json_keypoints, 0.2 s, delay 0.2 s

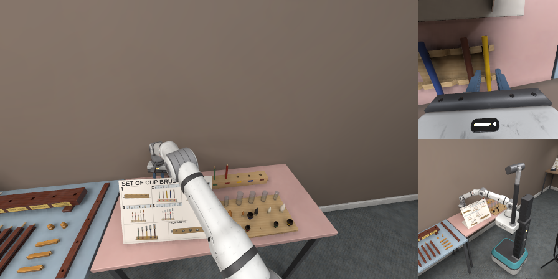R 727 285 76, -6 13 -99, 14 98 12, 33. Base. Camera 10 131 819, 81 -18 -56, -22 -98 0
{"arm": {"points": [734.6, 270.3, 194.5, 723.2, 259.5, 72.6, 730.8, 311.3, 78.7]}, "base": [0.0, 0.0, 0.000]}

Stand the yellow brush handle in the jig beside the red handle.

{"arm": {"points": [737.0, 269.9, 190.6, 725.6, 259.5, 68.7, 733.3, 311.3, 75.0]}, "base": [-0.2, 0.0, 0.000]}
